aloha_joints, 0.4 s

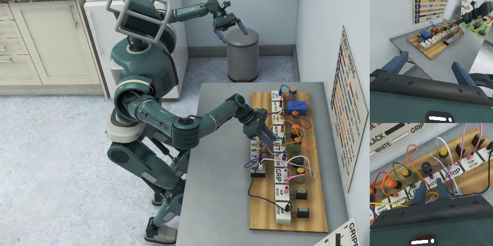R joints 106 48 -117 115 -131 71 -85, 546 -240 137, 65 -20 -73, -29 -96 0, 27. L joints -44 68 54 110 -46 63 -61, 391 377 225, 53 -76 -39, -82 -57 1, 110. Torso joints 310. Base. Camera 474 -1379 1293, -16 72 -67, 99 12 -11
[-0.772, 1.186, 0.950, 1.917, -0.808, 1.107, -1.068, 1.00, 1.854, 0.835, -2.036, 2.000, -2.288, 1.234, -1.480, 0.25, 0.310, 0.000, 0.000, 0.000]

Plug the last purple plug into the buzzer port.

[-0.771, 1.187, 0.951, 1.916, -0.808, 1.108, -1.066, 1.00, 1.899, 0.747, -1.988, 2.253, -2.270, 1.500, -1.225, 0.25, 0.310, 0.000, 0.000, 0.000]
